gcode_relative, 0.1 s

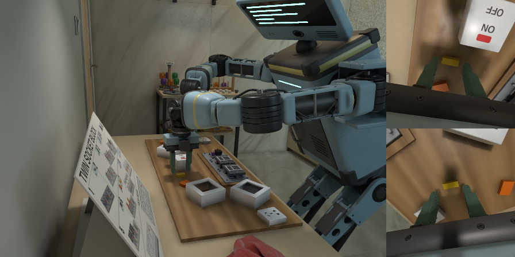R 485 -244 66, 0 0 -100, 99 -17 0, 43. L 557 57 43, 0 0 -100, -98 -18 0, 43. Base. Camera 685 1006 460, -17 -95 -28, -99 16 3

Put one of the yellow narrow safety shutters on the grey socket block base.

T2 G91 G1 X0.5 Y0.0 Z-3.7
